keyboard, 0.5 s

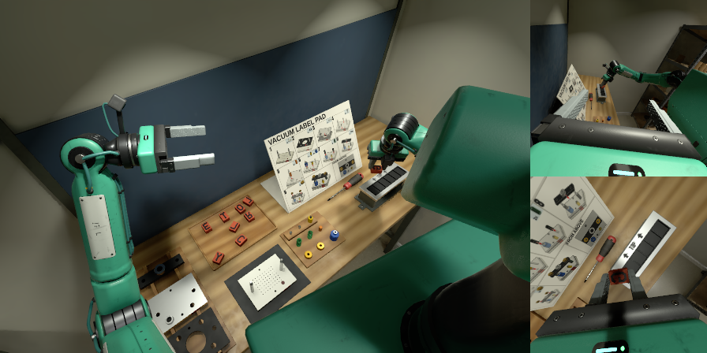R 379 664 659, 4 96 27, 99 -1 -14, 35. L -136 353 422, 94 16 30, 32 -14 -94, 110. Camera 1696, -2 73 68, 100 2 0

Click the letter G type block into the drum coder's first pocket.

R> d108 f23 w58 e37 x15
